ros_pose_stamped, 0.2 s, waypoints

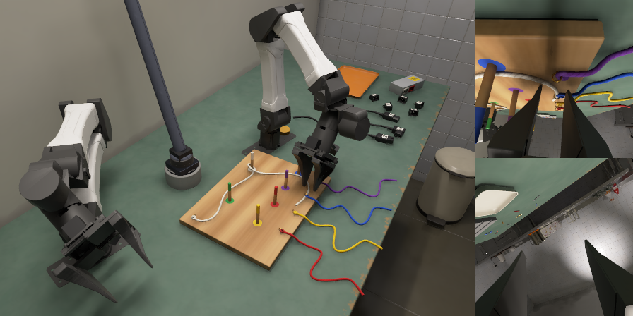R 268 -315 972, 94 8 -33, 4 94 34, 75. L 290 195 883, 8 -64 -77, 100 2 8, 30. Camera 654 -444 1506, -56 57 -60, 71 70 0
right_pose: {position: {x: 0.2679, y: -0.3147, z: 0.9722}, orientation: {x: 0.115, y: 0.806, z: 0.130, w: 0.565}}
right_gripper: {position: 0.0750}
left_pose: {position: {x: 0.2898, y: 0.1953, z: 0.8834}, orientation: {x: 0.668, y: 0.661, z: -0.209, w: 0.268}}
left_gripper: {position: 0.0300}

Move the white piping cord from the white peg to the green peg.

left_pose: {position: {x: 0.2900, y: 0.1951, z: 0.8828}, orientation: {x: 0.666, y: 0.663, z: -0.209, w: 0.268}}
